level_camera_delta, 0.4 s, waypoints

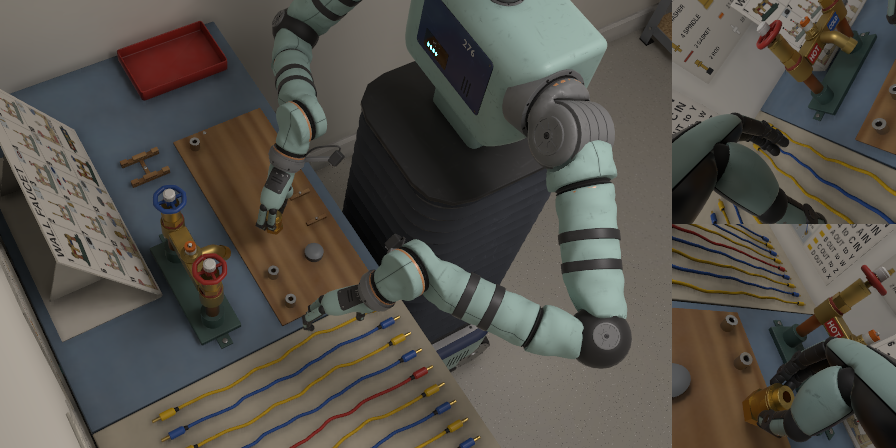R 15 1369 824, 0 100 0, -49 0 -87, 23, tips 12 21 104, 20 56 105, 5 57 105. L 121 1304 595, 0 100 0, 98 0 18, 71, tips 13 2 105, 20 -81 105, 5 -81 105. Base. Camera 1458, 8 86 51, 100 -9 0

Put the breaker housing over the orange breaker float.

R446439459500501500486t501512497i499494498m500494498 L499500500500500500501i500500500m500501500 B500500500
